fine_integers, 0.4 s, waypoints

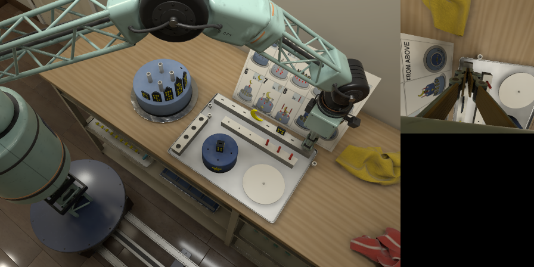R 609 -823 71, 0 0 -100, -100 1 0, 4. Base. Camera 18 -824 1044, 37 30 -88, 58 -81 -3
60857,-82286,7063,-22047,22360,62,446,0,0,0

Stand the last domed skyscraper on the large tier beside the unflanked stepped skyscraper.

60837,-82180,10316,-22148,22267,-2,571,6,16,-1
